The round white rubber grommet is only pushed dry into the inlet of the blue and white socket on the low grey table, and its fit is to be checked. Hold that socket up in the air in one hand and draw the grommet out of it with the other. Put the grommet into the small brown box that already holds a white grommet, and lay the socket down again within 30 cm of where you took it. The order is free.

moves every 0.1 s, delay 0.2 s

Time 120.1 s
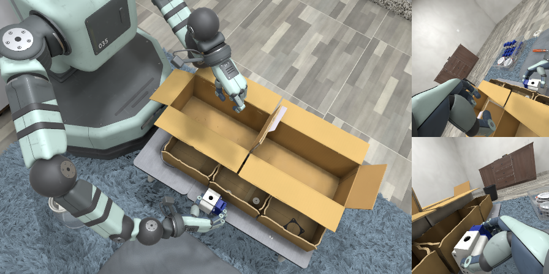C562 R526725314549535580585501448061t513503604i518577605m503577605r490577602e433668309 L529662358516598485436521574018t514482591i514440592m505463562r492466555e513689421

hold
hold
hold
Rm501481497
hold
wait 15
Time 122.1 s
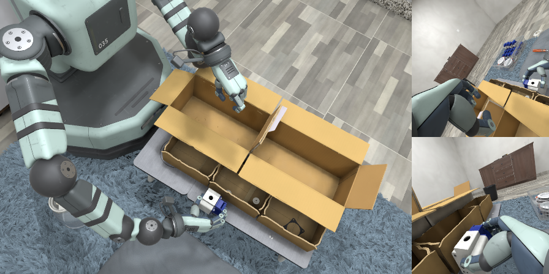C562 R526725314549535580585501448061t513503604i518577605m504577605r490577602e433668309 L529662358516598485436521574018t514482591i514440592m505463562r492466555e513689421

hold
hold
Rm500481497
hold
hold
hold
Rr501491500
Ri499464494
hold
hold
Rr500491500
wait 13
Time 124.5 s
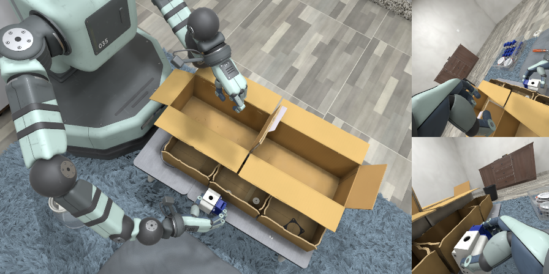C562 R526725314549535580585501448061t513503604i518577605m504577605r490577602e433668309 L529662358516598485436521574018t514482591i514440592m505463562r492466555e513689421

hold
hold
hold
hold
hold
hold
hold
Rt505556479
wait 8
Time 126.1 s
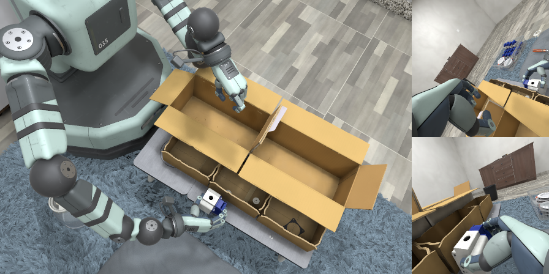C562 R526725314549535580585501448061t513503604i518577605m504577605r490577602e433668309 L529662358516598485436521574018t514482591i514440592m505463562r492466555e513689421

hold
hold
hold
hold
Rt504556479
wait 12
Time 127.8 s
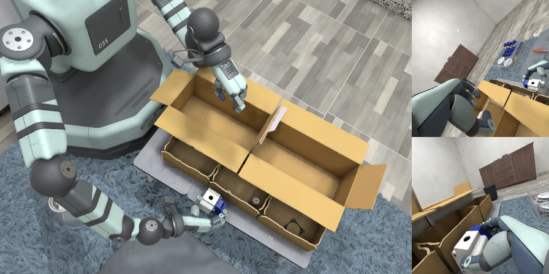C562 R526725314549535580585501448061t513503604i518577605m504577605r490577602e433668309 L529662358516598485436521574018t514482591i514440592m505463562r492466555e513689421

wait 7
Rr501491500
hold
hold
hold
hold
Rr500491500
hold
hold
hold
hold
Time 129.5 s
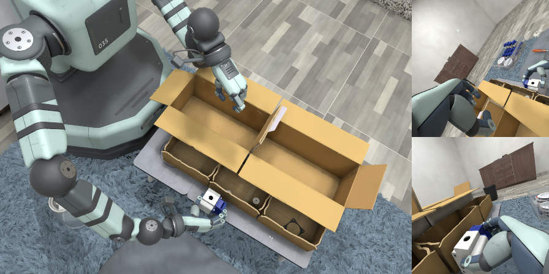C562 R526725314549535580585501448061t513503604i518577605m504577605r490577602e433668309 L529662358516598485436521574018t514482591i514440592m505463562r492466555e513689421

hold
hold
hold
hold
hold
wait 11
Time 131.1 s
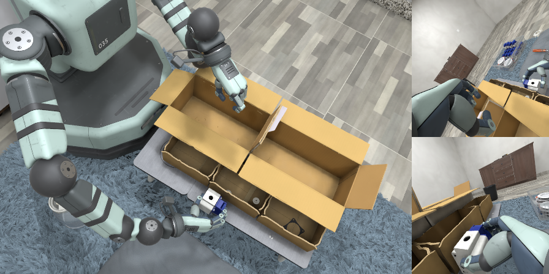C562 R526725314549535580585501448061t513503604i518577605m504577605r490577602e433668309 L529662358516598485436521574018t514482591i514440592m505463562r492466555e513689421

hold
hold
hold
hold
hold
hold
Rt505556479
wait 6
Rt504556479
hold
hold
hold
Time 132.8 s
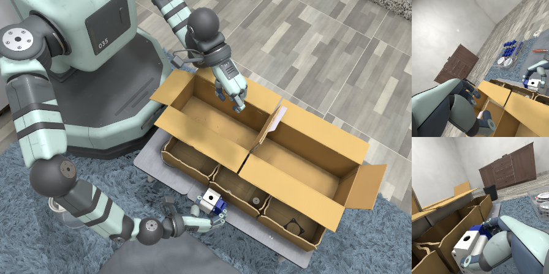C562 R526725314549535580585501448061t514503604i518577605m504577605r490577602e433668309 L529662358516598485436521574018t514482591i514440592m505463562r492466555e513689421

hold
hold
hold
hold
Rt504556479
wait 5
Rt502545488i498472497m500486498r501493500
Rt500516500i499490501m500495500r500498500
Rt500499500i501500500m500501500r500501500
Ri501501500
Rm500501500r500501500
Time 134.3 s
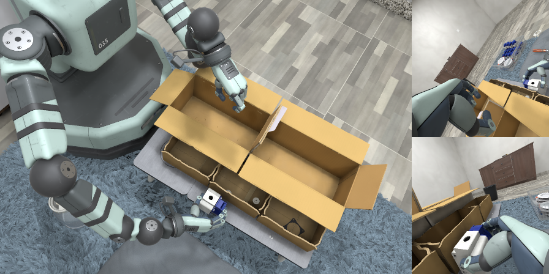C562 R526725314549535580585501448065t513501604i518578605m504578605r490578602e433668309 L529662358516598485436521574018t514482591i514440592m505463562r492466555e513689421

Rt500501500i500501500m500501500r500501500
Rt500498500i500503500m500503500r500503500
Rt499493500i500507500m500507500r500507500
Rt499490499i500509499m500509500r500509500
Rt500490499i499506499r500508500
Rt500495499m500504500
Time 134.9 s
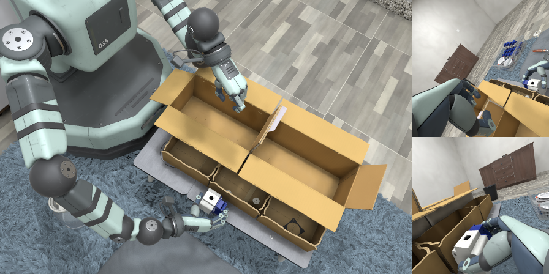C562 R526725314549535580585501448081t513492604i518588605m504587606r490587602e433668309 L529662358516598485436521574018t514482591i514440592m505463562r492466555e513689421

hold
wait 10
R499500499
R494496491
R488492481
R483488476
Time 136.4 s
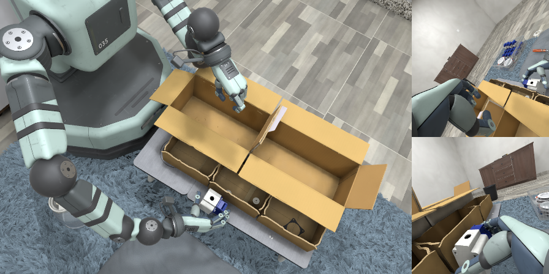C562 R525725313549535580585501448081t513489603i518589604m504589606r490590602e432667309 L529662358516598485436521574018t514482591i514440592m505463562r492466555e513689421

R480486475
R480486480
R482488485
R490493493
R497498498
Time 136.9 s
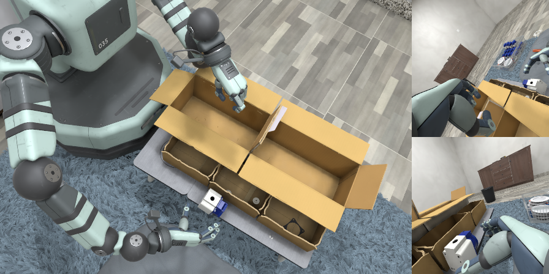C562 R516718302549535580585501447081t513489603i518589604m504589606r490590602e425663306 L529662358516598485436521574018t514482591i514440592m505463562r492466555e513689421

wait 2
R500500500
R500496500e499494499 L500496501e500493498
R500489500e499487499 L500490501e500486498
R500482501e500479500 L499482501e500479498
R500477501e500474499 L499477501e501474497
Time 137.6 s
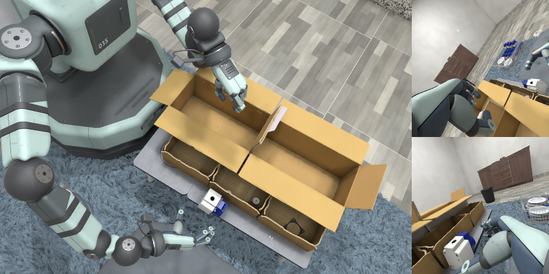C562 R514714300549535580585501448081t513489603i518589604m504589606r490590602e424660305 L529660358516598485436521574018t514482591i514440592m505463562r492466555e513687421

R500473500e499471499 L500473501e501471495
R500475500e498473499 L500476501e501473496
R500477500e499475499 L500477500e500474497
R500479501e500476500 L500479501e500475498
R500478501e500475500 L500478501e500475498
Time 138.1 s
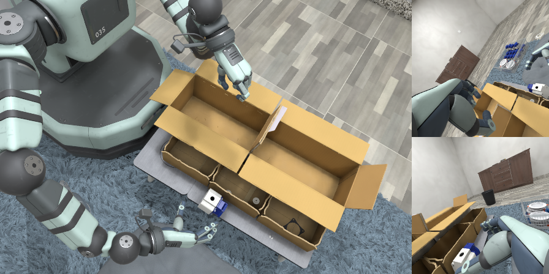C562 R514702300549535580585501448081t513489603i518589604m504589606r490590602e423647305 L529648358516598486436521574018t514482591i514440592m505463562r492466555e513674420

R500479501e500477500 L500480501e500476498
R500480500e500478500 L500481501e500477498
R499484500e501481501 L500484501e500479500
R500491500e502487501 L500490501e500485501
R500497500
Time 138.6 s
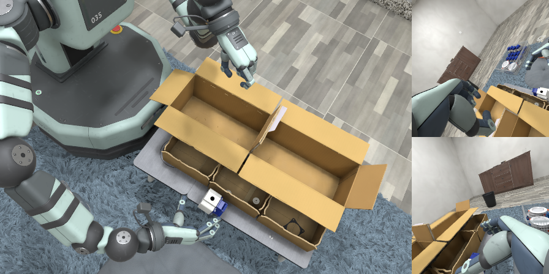C562 R514691300549535580585501448081t513489603i518589604m504589606r490590602e423636305 L529636358516598485436521574018t514482591i514440592m505463562r492466555e513663420

R500500501
hold
L499500501
hold
Rt503502501i500502499
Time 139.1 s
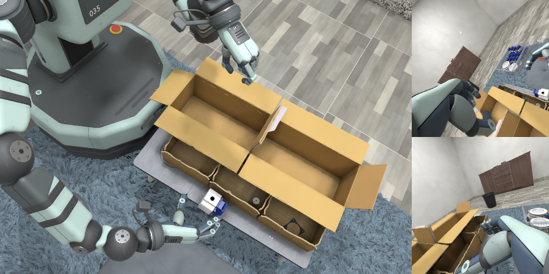C562 R514689300549535580585501448081t513489603i518589604m504589606r490590602e424635305 L529635358516598485436521574018t514482591i514440592m505463562r492466555e513662421

Rt522515502i501508497m500506499r499502499
Rt545540494i503522488m500516496r499509496
Rt547564478i504528481m500531487r497520490
Rt522575463i504524481m500528486r497523487
Rt494562465i503515486m500521485r497522484
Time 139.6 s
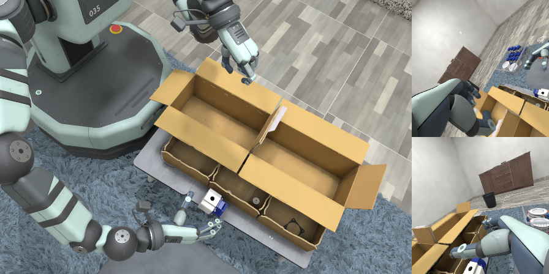C562 R514689300549535580585501448071t557523599i520607595m504607602r489600598e424635305 L529635358516598485436521574018t514482591i514440592m505463562r492466555e513662421

Rt483537478i501505494m500510491
Rt485516491i500500499m500503496r499504496
Rt494501503i501493507m500483512r500493506
Rt492493510i502487511m500436516r502457519
Rt488487513i502484511m501411485r505421500
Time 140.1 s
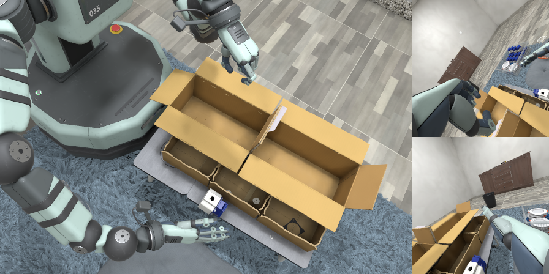C562 R514689300549535580585501448022t550585564i522616587m503623591r486618586e424635305 L529635358516598485436521574018t514482591i514440592m505463562r492466555e513662421

Rt481485511i502486509m501429455r505423465
Rt484488506i501491505m501468455r503455448
Rr501489462
Rt496498499i500498501
Rt499498501i500499500m500501495
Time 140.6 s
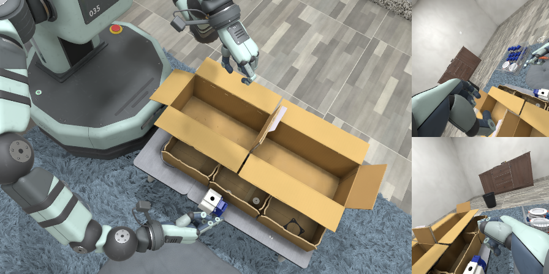C562 R514689300549535580585501448000t529568579i524594602m505533559r491531553e424635305 L529635358516598485436521574018t514482591i514440592m505463562r492466555e513662421

R496502504500499500500t500498501i500500499
R488505513501497500500t500498501i500500499
R478508522501495500500
R470511530501494499500
R465514534501493499500
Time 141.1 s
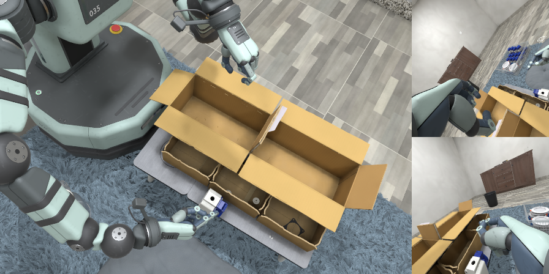C562 R508692307545534583588501452000t528566579i524589604m505534554r491532549e421634305 L529635358516598485436521574018t514482591i514440592m505463562r492466555e513662421

R463514537502491499500
R463514537502491499500
R462515538502491499500
R463514538502491499500
R463514537502492500500
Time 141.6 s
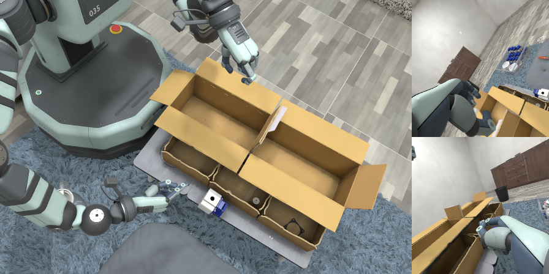C562 R490698325534531589593501464000t528565579i524589604m505534554r491532549e413633303 L529635358516598485436521574018t514482591i514440592m505463562r492466555e513662421

R463514537502492500500
R463515537501491499500
R463515538501491499500
R466515538502492500500
R472514539502493500500
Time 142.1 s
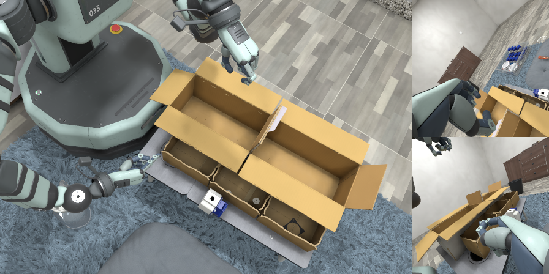C562 R467706347519528594598500480000t528565579i524589604m505534554r491532549e410635304 L529635358516598485436521574018t514482591i514440592m505463562r492466555e513662421

R480514541501495499500
R488514541500496499500
R495513540
R500512539500499500500
R504511539
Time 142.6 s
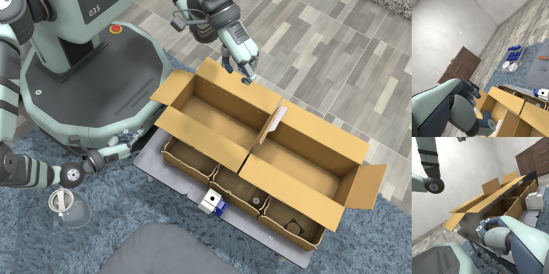C562 R460713369513526596599500487000t528565579i524589604m505534554r491532549e414643306 L529635358516598485436521574018t514482591i514440592m505463562r492466555e513662421

R505510536
R504509530
R502507520
R501504510
hold
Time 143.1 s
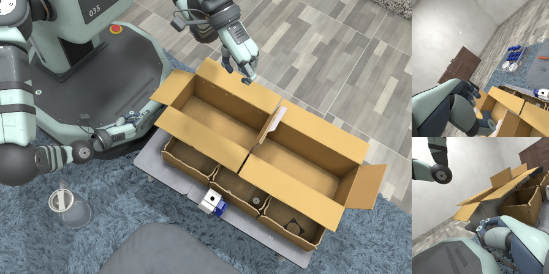C562 R461717384513526596599500487000t528565579i524589604m505534554r491532549e421653310 L529635358516598486436521574018t514482591i514440592m505463562r492466555e513662421

hold
hold
hold
R500502500
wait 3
R505501508
R509501515
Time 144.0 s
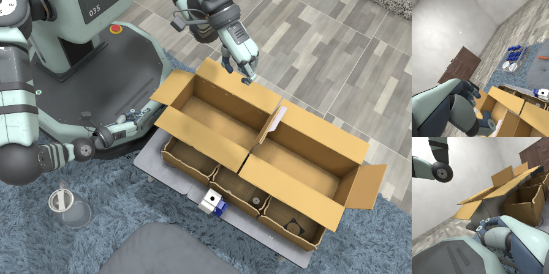C562 R461717384513526596599500487000t528565579i524589604m505534554r491532549e421653311 L529635358516598485436521574018t514482591i514440592m505463562r492466555e513662421

R511501518
R511500517
R507497514
R503494510
R499491506
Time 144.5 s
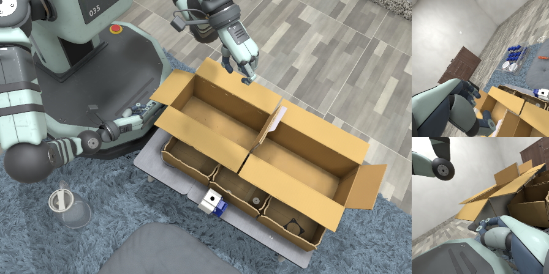C562 R466717391513526596599500487000t528565579i524589604m505534554r491532549e426656313 L529635358516598486436521574018t514482591i514440592m505463562r492466555e513662421

R498490504e497489494
R497489503
R497489502
R498489502500499500500
R499489501
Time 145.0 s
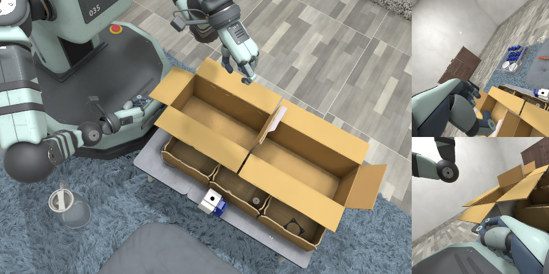C562 R465711394513526596599500487000t528565579i524589604m505534554r491532549e426653311 L529635358516598485436521574018t514482591i514440592m505463562r492466555e513662421

R499489500
R500488500
R502489500
R503490499
R503489498
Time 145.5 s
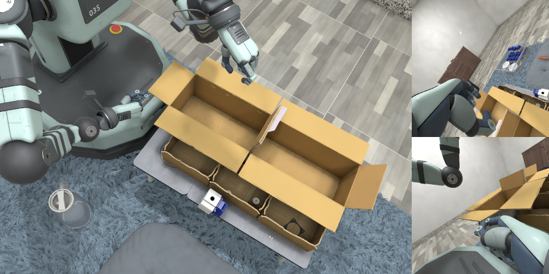C562 R465705394512526596599500488000t528565579i524589604m505534554r491532549e426647309 L529635358516598485436521574018t514482591i514440592m505463562r492466555e513662421

R503490498
hold
R501499500
hold
hold
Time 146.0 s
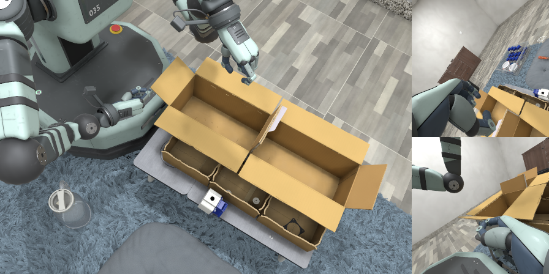C562 R466700393512526596599500488000t528565579i524589604m505534554r491532549e426643308 L529635358516598486436521574018t514482591i514440592m505463562r492466555e513662421

R501499501
R502498500
R502498500
R501499500
hold
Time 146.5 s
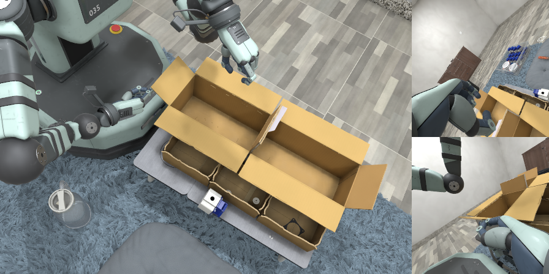C562 R467699393512526596599500488000t528565579i524589604m505534554r491532549e426643308 L529635358516598485436521574018t514482591i514440592m505463562r492466555e513662421

hold
R500501500
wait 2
R494503492
R488505483
R484504473500501500500
